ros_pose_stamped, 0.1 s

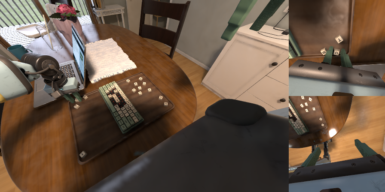R 330 -373 346, 0 0 -100, 0 -100 0, 110. L 632 133 26, 0 0 -100, 22 97 0, 25. Base. Camera 212 -36 429, 53 -29 -79, -48 -88 0
right_pose: {position: {x: 0.3298, y: -0.3730, z: 0.3455}, orientation: {x: 1.000, y: 0.000, z: 0.000, w: 0.000}}
right_gripper: {position: 0.1100}
left_pose: {position: {x: 0.6317, y: 0.1331, z: 0.0260}, orientation: {x: 0.113, y: 0.994, z: -0.001, w: 0.000}}
left_gripper: {position: 0.0253}
base: {forward: 0.0000, left: 0.0000, turn_left: 0.000}

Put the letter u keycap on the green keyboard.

left_pose: {position: {x: 0.6321, y: 0.1334, z: 0.0261}, orientation: {x: 0.113, y: 0.994, z: -0.001, w: 0.000}}
left_gripper: {position: 0.0123}
